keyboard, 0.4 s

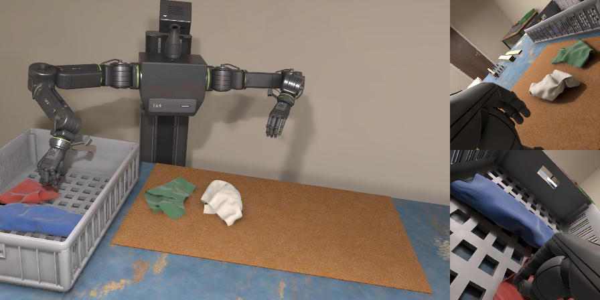R -462 751 1262, -1 100 -2, -26 -2 -97, 0, tips 8 37 103, 16 39 104, 5 37 60, -8 34 53, -18 33 48. L 236 620 1549, -7 99 -15, 41 17 90, 40, tips 13 -13 104, 18 -66 105, 3 -65 105, -11 -66 102, -23 -68 92. Base. Camera 807, 4 41 91, 99 -10 0

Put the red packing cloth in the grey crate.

R> s9 i1 e1 z16 thumb 0 -20 1 index 0 19 2 middle 0 0 3 ring 0 0 1 little 0 0 1
